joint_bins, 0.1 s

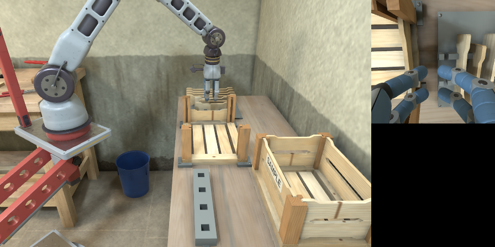R joints 40 34 97 5 49 -78, 754 -363 115, 5 4 -100, 82 57 7, 13, tips 18 -15 147, 18 14 146, -18 14 147, -18 -15 147. Torso joints 377. Base. Camera -168 -869 522, 73 51 -46, 57 -82 -1

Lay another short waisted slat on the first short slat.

124 133 121 130 128 132 25 128 128 128 128 128 128 128 128 128 128 128 128 128 128 128 128
